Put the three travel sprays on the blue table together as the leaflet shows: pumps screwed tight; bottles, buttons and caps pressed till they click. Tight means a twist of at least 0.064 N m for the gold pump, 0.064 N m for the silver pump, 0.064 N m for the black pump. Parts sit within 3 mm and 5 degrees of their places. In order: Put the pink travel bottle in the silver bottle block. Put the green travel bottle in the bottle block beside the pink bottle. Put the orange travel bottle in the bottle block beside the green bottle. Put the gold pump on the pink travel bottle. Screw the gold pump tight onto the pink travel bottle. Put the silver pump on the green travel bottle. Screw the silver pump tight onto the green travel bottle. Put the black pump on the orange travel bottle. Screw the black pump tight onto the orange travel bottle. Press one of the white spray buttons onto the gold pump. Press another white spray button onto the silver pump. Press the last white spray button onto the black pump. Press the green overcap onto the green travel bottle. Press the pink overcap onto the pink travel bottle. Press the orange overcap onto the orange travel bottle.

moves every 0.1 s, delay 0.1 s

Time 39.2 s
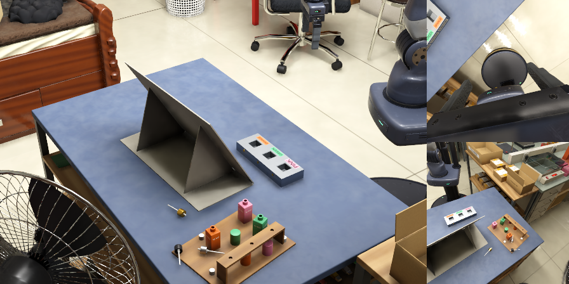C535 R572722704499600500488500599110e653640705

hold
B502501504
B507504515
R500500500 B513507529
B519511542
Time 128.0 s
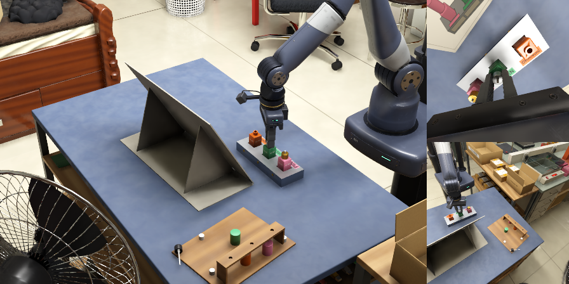C535 R538770633500600500500500600019e593651653

R500499500501553500500
R500498500500553500500
R500498500500553500500
R500498500500553500500
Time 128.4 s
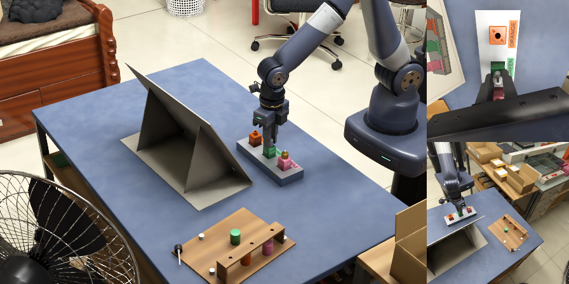C535 R538770633500600500572500569019e593651653

R500498500500553500500
R500498500500553500500
R500498500500552500500
R500498500501553500500
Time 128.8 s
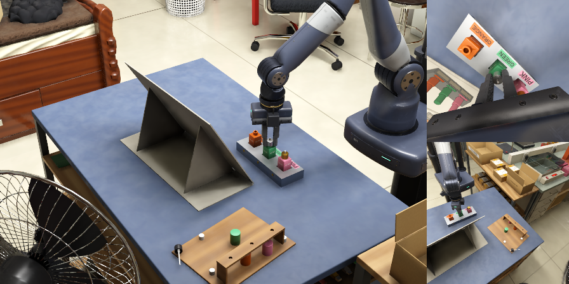C535 R538770633500600500600500496019e593651653

R500498500501553500500
R500498500500553500500
R500498500500549500510
R500498500500530500508
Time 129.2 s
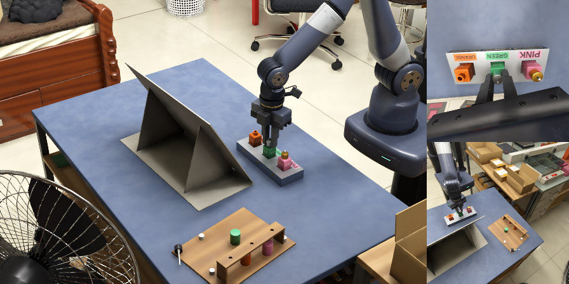C535 R538770633500600500567500426019e593651653

R501498500500511500500
hold
R501500501500496500500
R501500501500478500500
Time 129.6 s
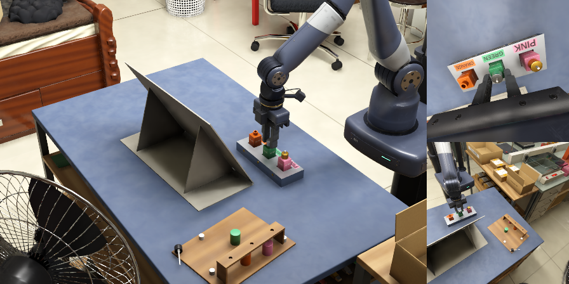C535 R538769633500600500553500415027e593651653

R501500501500459500500
R500500501500450500500
R500500500499448500500
R500499500499449500500
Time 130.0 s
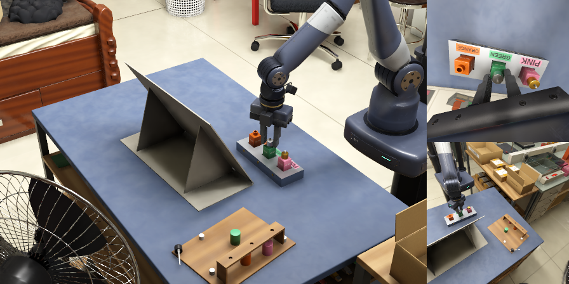C535 R538769633500600500592500461027e593651653

R500499501500449500500
R500500501500449500500
R501500500500449500500
R501500500500448500500
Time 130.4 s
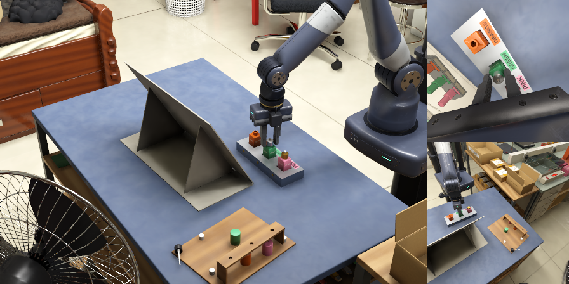C535 R538770633500600500593500537027e593651653

R500499500500449500500
R500499501500449500500
R500500501499449500500
R501500501499449499500
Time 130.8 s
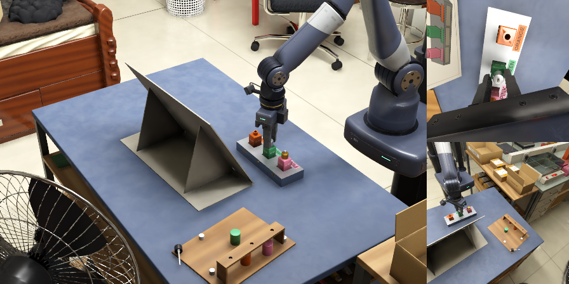C535 R538769633500600500540500592027e593651653

R501499500500449500500
R500499500500449500500
R500500500500448500500
R500500501500449500500
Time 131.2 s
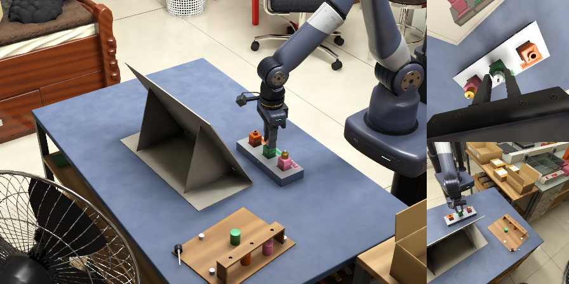C535 R538769633500600500463500593027e593651653

R501500501500449500500
R501499501500449500500
R500499500499449500500
R500500500499449500500
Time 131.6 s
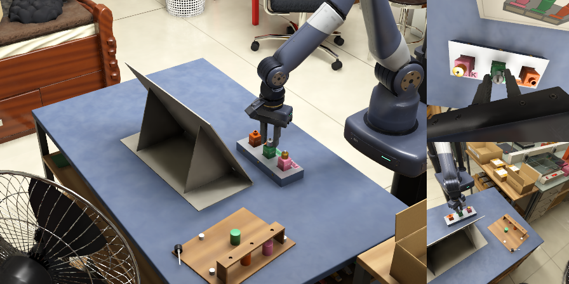C535 R538769633500600500409500541027e593651653

R500500501500449500500
R501500501500449500500
R500499500500449500500
R500499500500449500500
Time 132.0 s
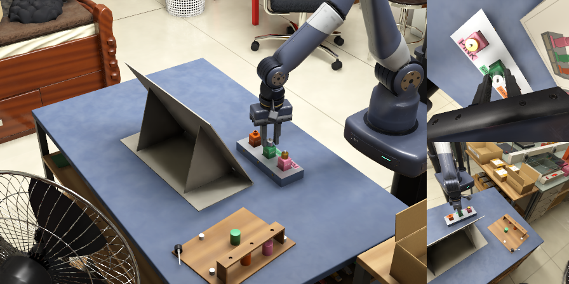C535 R538770633500600500406500465027e593651653

R501500500499449500500
R501500501499449500500
R500499501500448500500
R500499500500449500500
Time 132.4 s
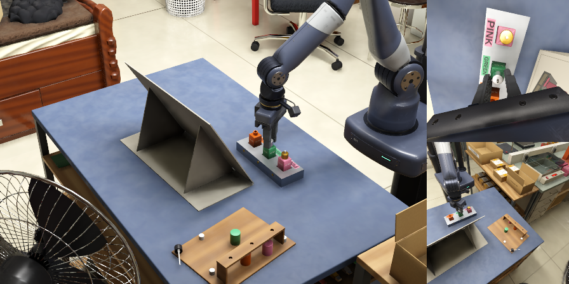C535 R538769633500600500458500409027e593651653

R500500500499452500500
R500500501499471500500
R501500501500490500500
hold
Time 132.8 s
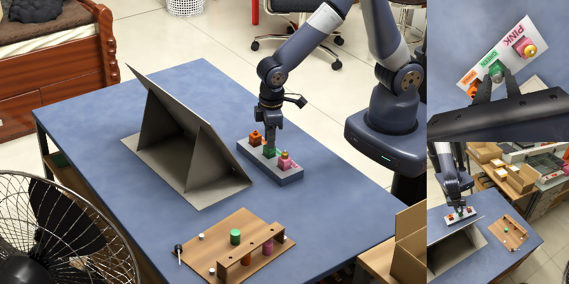C535 R538769633500600500513500401027e593651653

hold
hold
R500501500500500501473
hold
hold
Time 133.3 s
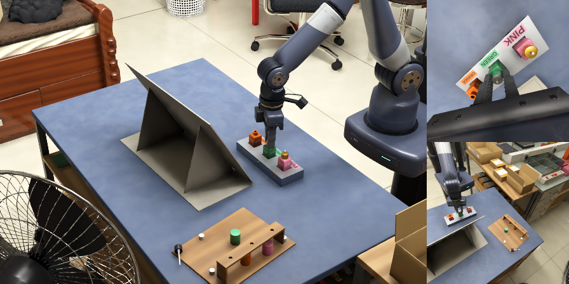C535 R538770633500600500513500401020e593651653

R501500500
R501500500500504500500
R501500500500522500500
R501500500500541500500
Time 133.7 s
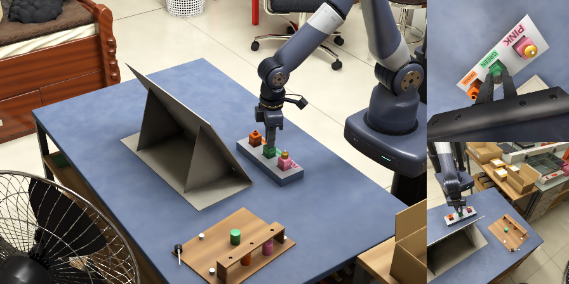C535 R538770633499600500506500400019e593651653

R501500500500550500500
R501500500500552499500
R501500500500552499500
R501500500500551500500
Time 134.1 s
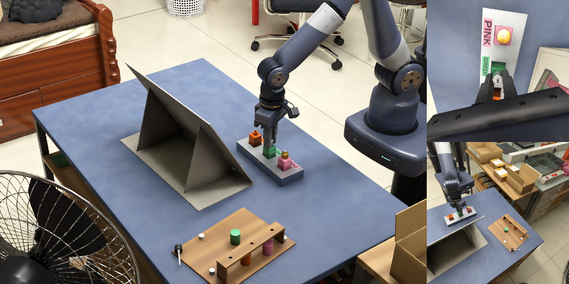C535 R538770633500600500437500422019e593651653

R501499500500552500500
R501499500500551500500
R501499500500551500500
R501499500500551499500
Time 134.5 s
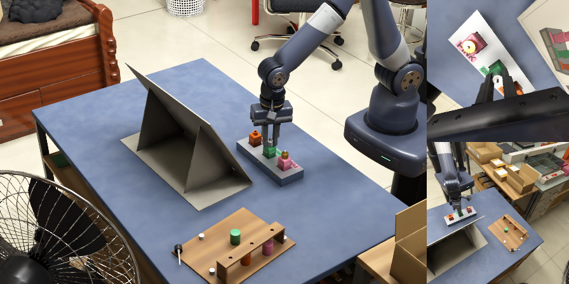C535 R538770634499600500401499489019e593651653

R501499500500551499500
R501499500500551500500
R501499500500551500500
R501499500500552499500
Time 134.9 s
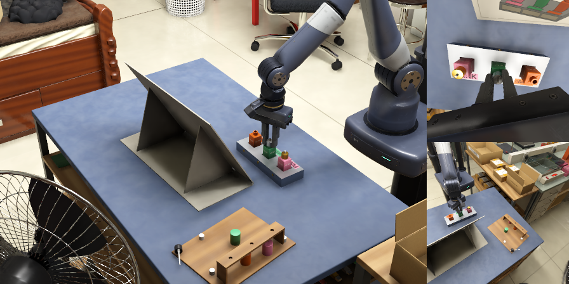C535 R538770633499600500422500562019e593651653

R501499500500551499500
R501499500500551500500
R501499500500551500500
R501499500500551500500
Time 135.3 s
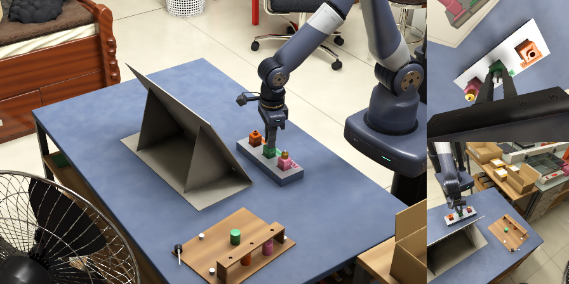C535 R538770633499600500488500599019e593651653

R501499500500551500500
R501499500500552499500
R501499500500551499500
R501499500500552500500
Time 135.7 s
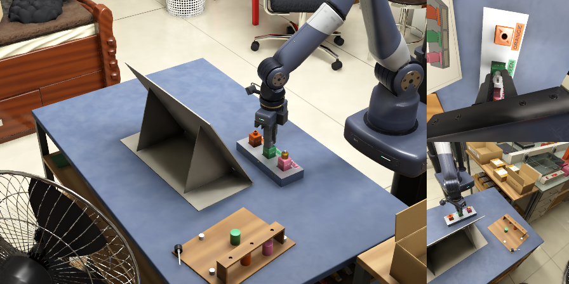C535 R538770633500600500562500579019e593651653

R501498500500551500500
R501498500500551499500
R501498500500552499500
R501498500500552500500
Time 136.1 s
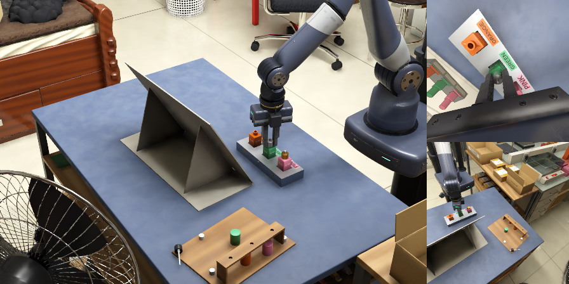C535 R538770633500600500599500512019e593651653

R501498500500551500500
R501498500500550499500
R501498500500551499500
R501498500500548500510
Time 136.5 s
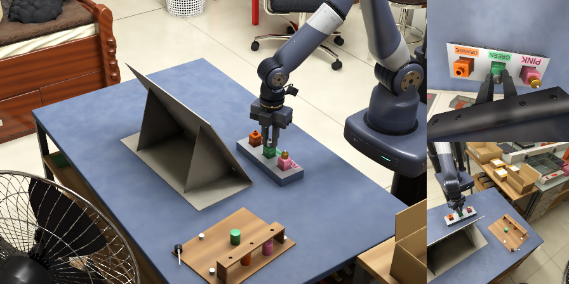C535 R538770633500600500580500439019e593651653

R501498500500530500508
R501498500500510499500
hold
R500500501500496500500
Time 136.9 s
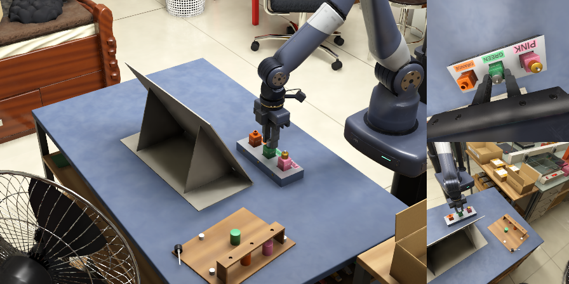C535 R538770633500600500552500415027e593651653

R500500501500478500500
R500500501500459500500
R500500500500451500500
R500500500499449500500
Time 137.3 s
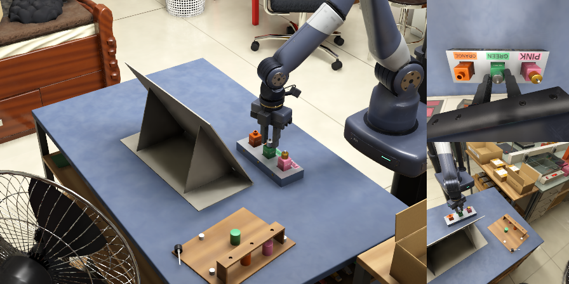C535 R538770633500600500583500444027e593651653

R500499500499449500500
R501499501500449500500
R501499501500449500500
R500500500499449500500
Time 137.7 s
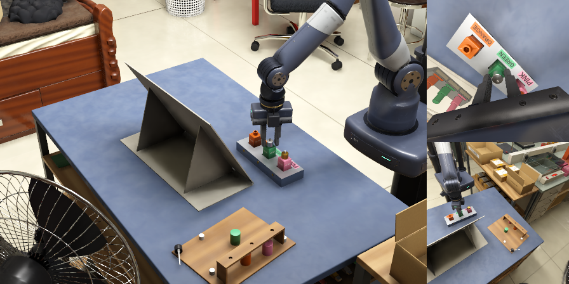C535 R538770633500600500598500519027e593651653

R500500500499449500500
R500500501500449500500
R500499501500449500500
R500499500500449500500
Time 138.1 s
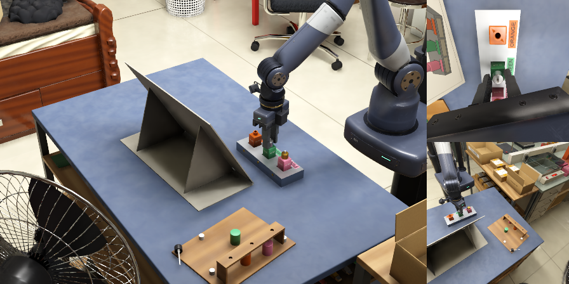C535 R538770633500600500557500582027e593651653

R501500500500449500500
R501500500499449500500
R500500501499449500500
R500499501500449500500
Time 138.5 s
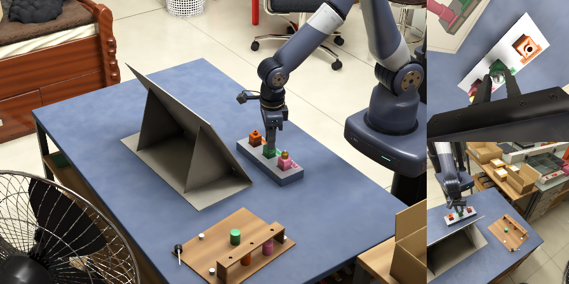C535 R538770633500600500483500599027e593651653

R500499501500448500500
R500499500500449500500
R501500500500449500500
R501500500500449500500
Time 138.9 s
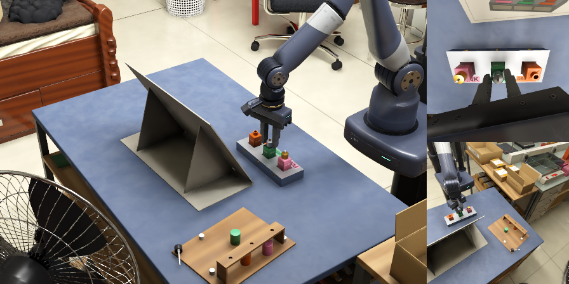C535 R538770633500600500418500558027e593651653

R500500501499449500500
R500500501499448500500
R500499501500449500500
R501499500500450500500
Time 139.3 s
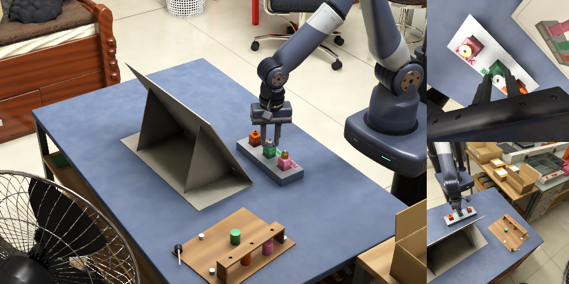C535 R538770633500600500401500483027e593651653

R501500500500449500500
R500500500500449500500
R500499500499449500500
R500499501499448500500
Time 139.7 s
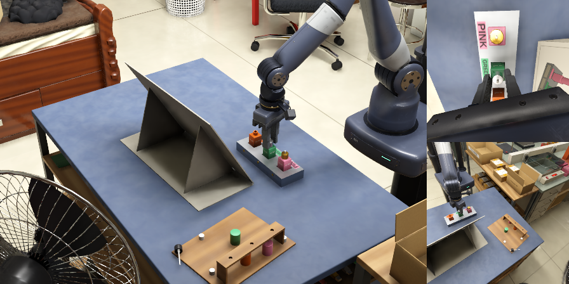C535 R538770633500600500441500419027e593651653

R501500501500448500500
R501500501500452500500
R500500500499471500500
hold
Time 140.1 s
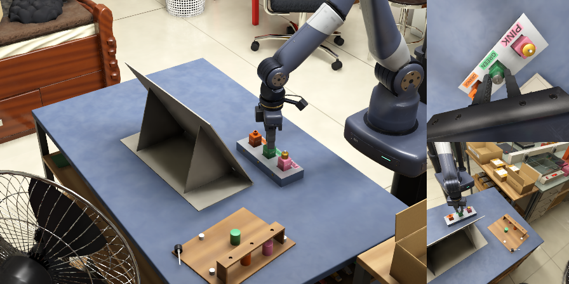C535 R538770633500600500510500400027e593651653

R500499501500499500500
hold
hold
R501501500
R501501500500500500473
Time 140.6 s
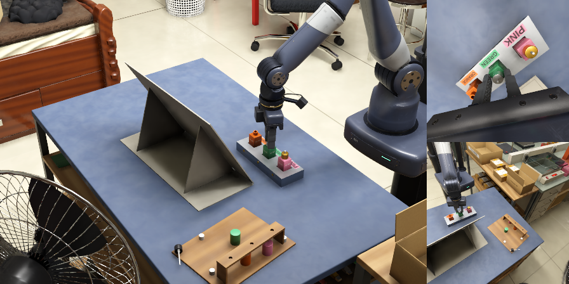C535 R538770633500600500513500401027e593651653

hold
R500500501
hold
R500500500500504501500
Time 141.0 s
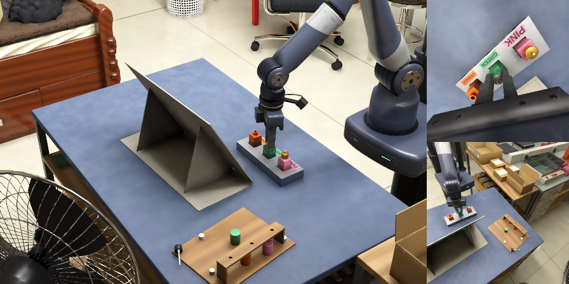C535 R538770634500600500513500401019e593651653

R500500500500522501500
R500500500500541500500
R500500500500549500500
R500500500500551500500
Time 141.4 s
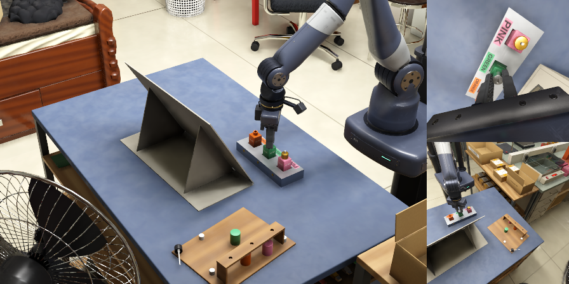C535 R538770633500600500471500404019e593651653

R500500501500551500500
R500500501500552500500
R500500501501551500500
R500500501501551500500
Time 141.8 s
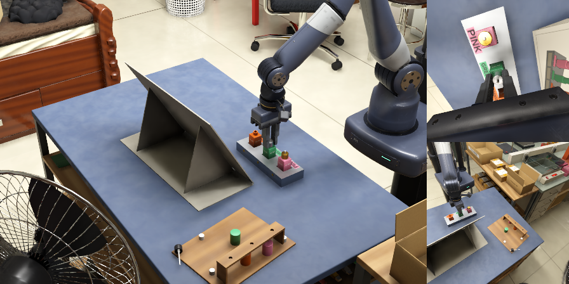C535 R538770633500600499412499452019e593651653

R500499501500551500500
R501499501500551500500
R501499501501552500500
R501499501500551499500
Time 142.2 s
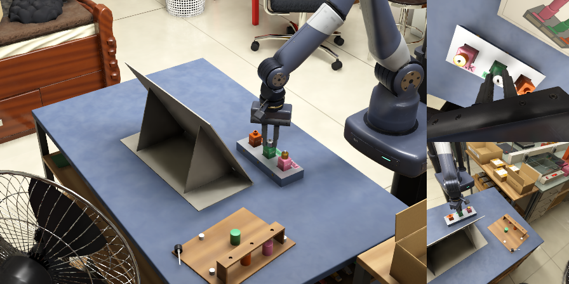C535 R538770633499600500404499528019e593651653

R501499501500551499500
R501499501501551500500
R501499501500551500500
R501499501500551500500
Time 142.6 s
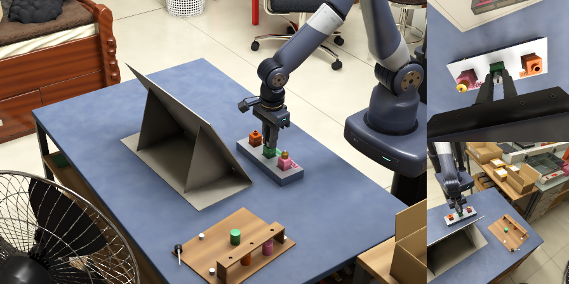C535 R538770633499600500451500587019e593651653

R501499501500551499500
R501499500500551499500
R501499500500552500500
R501499500500551500500
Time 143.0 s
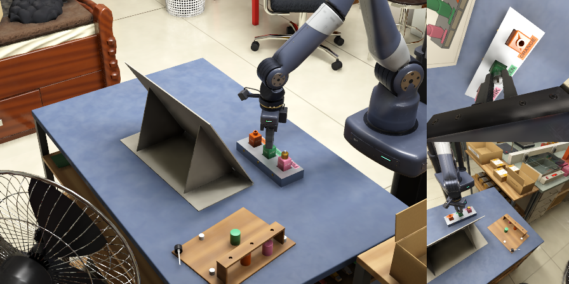C535 R538770634500600500527500596019e592651653

R501499500500551500500
R501499500500551500500
R501499500500551500500
R501499500500552499500
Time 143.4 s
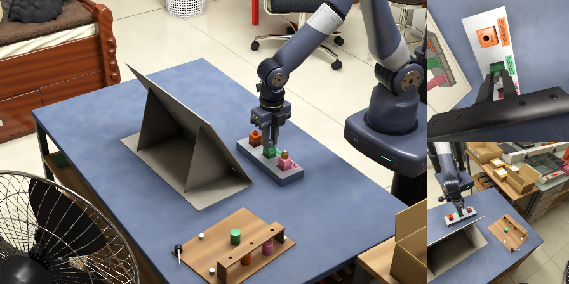C535 R538770634499600500587501550019e593651653

R501499500500552499500
R501498500500552500500
R501498500500551500500
R501498500500551499500
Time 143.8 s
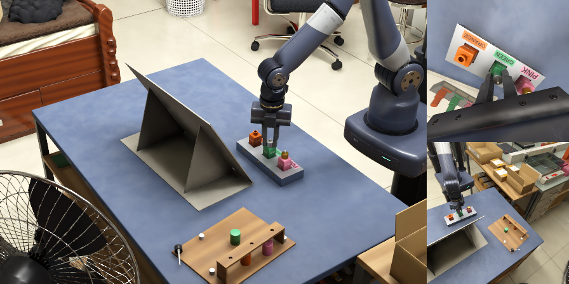C535 R538771634499600500597500474019e593651653

R500498500500551499500
R500498500501549500515
R501499500501531500500
R501499500500511500500
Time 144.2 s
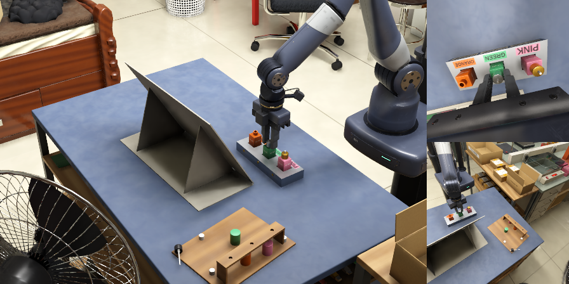C535 R538770633500600500556500417029e593651653

hold
R500500501
hold
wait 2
R500500500500477500500
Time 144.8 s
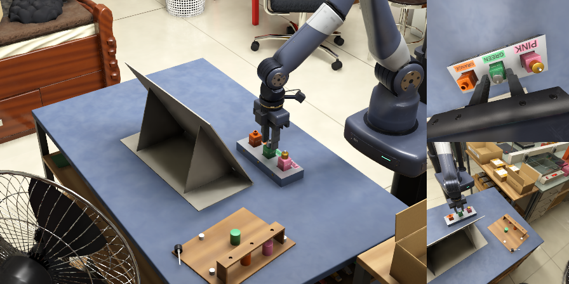C535 R538770633500600500552500415034e593651653

R500499500500455500500
R501499500499448500500
R501500501499448500500
R500500501500447500500
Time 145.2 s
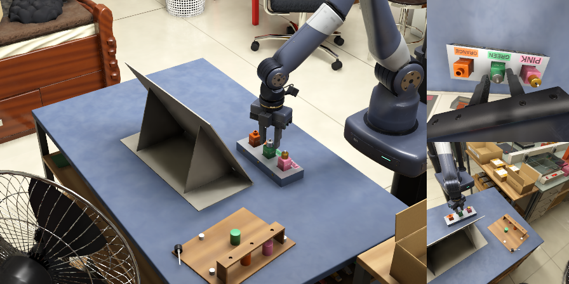C535 R538770633500600500589500454034e593651653

R500499500500447500500
R500499500499447500500
R500500501499447500500
R501500501500447500500
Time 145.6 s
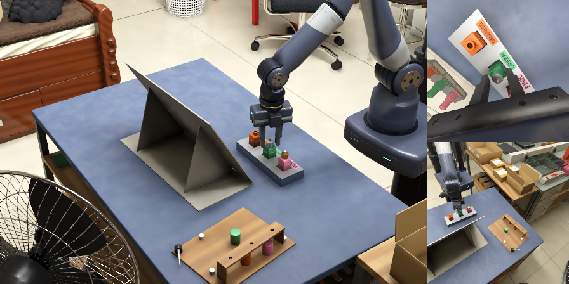C535 R538770633500600500595500531034e593651653

R501500500500447500500
R500499500500448500500
R500499501499448500500
R500500501499447500500
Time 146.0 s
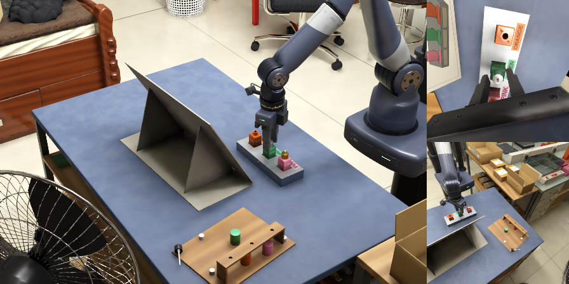C535 R538770633500600500543500590034e593651653

R500500500500447500500
R501499500500447500500
R501499500500447500500
R500500501500447500500
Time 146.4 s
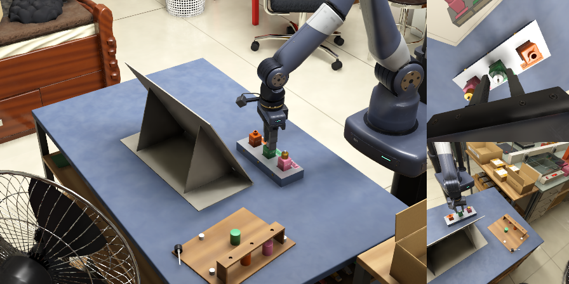C535 R538770633500600500465500594034e593651653

R500500501500448500500
R500500501499448500500
R500499500499447500500
R501499500500447500500
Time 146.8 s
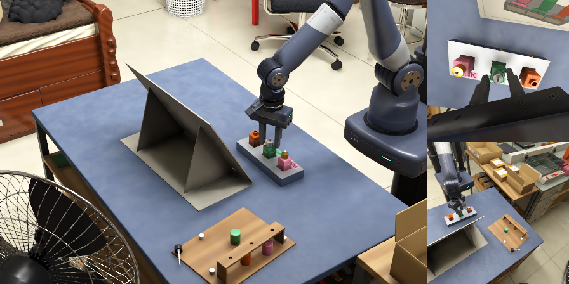C535 R538770634500600500408500539034e593651653

R501500500500447500500
R500500501500447500500
R500497500500451500500
R500484497500469501500
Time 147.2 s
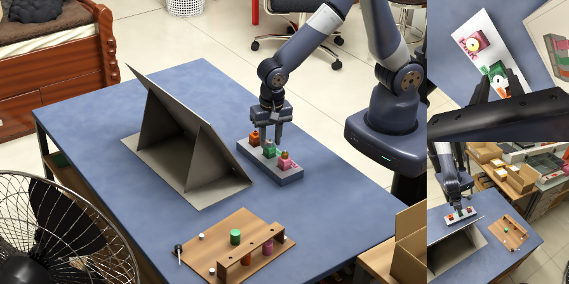C535 R538770633500600500408500461034e592651653

R499472491499488502500
R497478474499493504500
R494491455500489507497
R492499446500487510500
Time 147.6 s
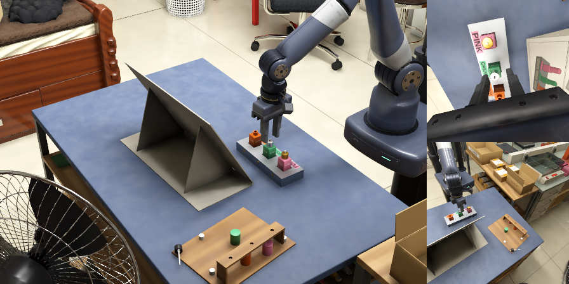C535 R537762628497600499425497434034e598649653

R490499445499486510500
R488499447500486510500
R486500448501487510500
R484500449501487510500
